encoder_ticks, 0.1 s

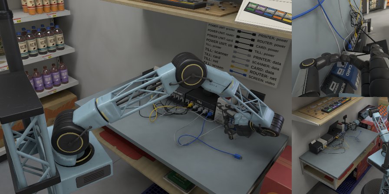R joints 21 58 -7 71 57 89 -122, 821 -111 79, 2 85 -52, 25 50 83, 0, tips 0 -14 157, 30 100 175, 0 8 160, -30 95 176. Torso joints 456. Base. Camera -126 -818 851, 47 73 -49, 85 -53 2
2283,2703,1966,2860,2692,3064,654,0,0,-14,157,30,100,175,0,8,160,-30,95,176,456,0,0,2048

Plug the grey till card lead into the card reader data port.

2318,2787,2013,2759,2738,3161,688,0,0,-4,152,30,108,171,0,-9,149,-30,95,176,457,0,0,2048
